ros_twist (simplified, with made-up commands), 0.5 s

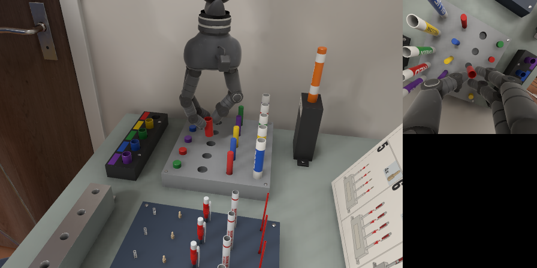R 697 9 66, -4 -3 -100, -99 -9 4, 4, tips 0 -14 176, 15 20 178, -15 5 176. Camera 633 -598 418, 6 83 -55, 100 -8 -1

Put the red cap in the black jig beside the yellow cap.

twist: {linear: {x: -0.122, y: 0.133, z: 0.015}, angular: {x: 0.00, y: 0.00, z: 0.00}}
gripper: {position: 0.000}
thumb: {thumb_x: 0.000, thumb_y: 0.000, thumb_z: 0.000}
index: {index_x: 0.000, index_y: 0.000, index_z: 0.000}
middle: {middle_x: 0.000, middle_y: 0.000, middle_z: 0.000}
